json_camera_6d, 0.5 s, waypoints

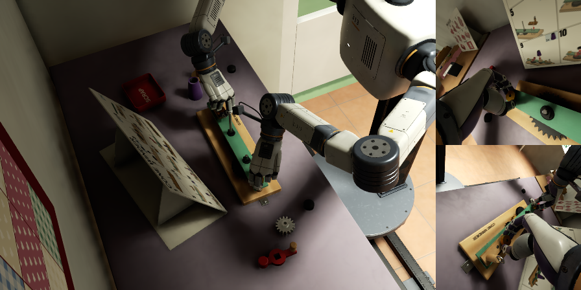R 8 -111 1556, -8 65 76, 69 58 -43, 18, tips 13 31 124, 23 65 125, 7 63 125, -10 44 56, -22 42 51. L 114 94 1404, 5 60 80, 33 -76 55, 18, tips 15 -29 124, 24 -63 125, 7 -62 125, -10 -43 56, -22 -42 51. Base. Camera 1252, -6 -60 -80
{"right": {"position": [0.008, -0.111, 1.556], "rotation": [0.719, -0.489, 0.493, 0.690, 0.584, -0.427], "gripper": 0.018, "thumb": [0.013, 0.031, 0.124], "index": [0.023, 0.065, 0.125], "middle": [0.007, 0.063, 0.125], "ring": [-0.010, 0.044, 0.056], "little": [-0.022, 0.042, 0.051]}, "left": {"position": [0.114, 0.094, 1.404], "rotation": [-0.943, -0.234, 0.238, 0.330, -0.764, 0.554], "gripper": 0.018, "thumb": [0.015, -0.029, 0.124], "index": [0.024, -0.063, 0.125], "middle": [0.007, -0.062, 0.125], "ring": [-0.010, -0.043, 0.056], "little": [-0.022, -0.042, 0.051]}, "base": [0.000, 0.000, 0.000]}

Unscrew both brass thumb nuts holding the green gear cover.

{"right": {"position": [0.008, -0.111, 1.556], "rotation": [-0.040, -0.704, 0.709, 0.999, -0.037, 0.020], "gripper": 0.003, "thumb": [0.018, 0.058, 0.113], "index": [0.021, 0.051, 0.120], "middle": [0.006, 0.052, 0.119], "ring": [-0.010, 0.044, 0.055], "little": [-0.022, 0.042, 0.051]}, "left": {"position": [0.113, 0.093, 1.404], "rotation": [-0.854, 0.443, -0.272, -0.517, -0.664, 0.540], "gripper": 0.004, "thumb": [0.020, -0.056, 0.114], "index": [0.021, -0.047, 0.120], "middle": [0.006, -0.049, 0.119], "ring": [-0.011, -0.042, 0.056], "little": [-0.021, -0.041, 0.052]}, "base": [0.000, 0.000, 0.000]}
